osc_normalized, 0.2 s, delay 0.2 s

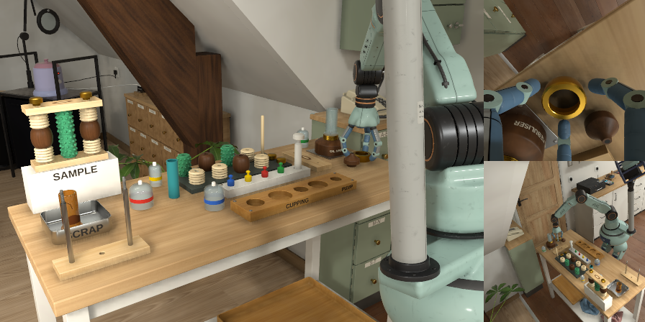R 452 -307 22, -1 0 -100, -46 89 0, 69, tips 0 -43 146, 37 21 147, -37 21 146. Base. Camera -492 788 482, 78 -53 -33, -56 -83 -1

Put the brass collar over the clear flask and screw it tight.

[0.000, 0.000, 0.000, 0.000, 0.000, 0.000, 0.11, 0.000, 0.038, -0.004, -0.032, -0.019, 0.000, 0.036, -0.016, 0.001, 0.000, 0.000, 0.000]
